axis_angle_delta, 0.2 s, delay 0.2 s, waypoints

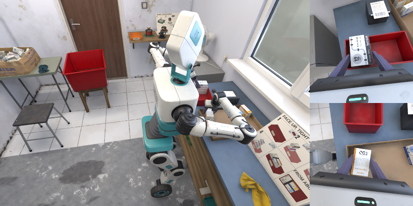R 380 81 54, 8 33 -94, 97 -26 -1, 59. L 404 414 96, 54 -7 -84, -13 -99 0, 88. Base. Camera -185 -707 955, 12 72 -68, 99 -15 1

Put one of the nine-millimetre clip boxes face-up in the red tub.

right position: 0.7 0.1 4.6; rotation: 0.98 -0.21 0.03 5.6; gripper: 4.9
left position: 0.4 -1.5 4.9; rotation: -0.95 0.31 -0.09 5.3; gripper: 9.1
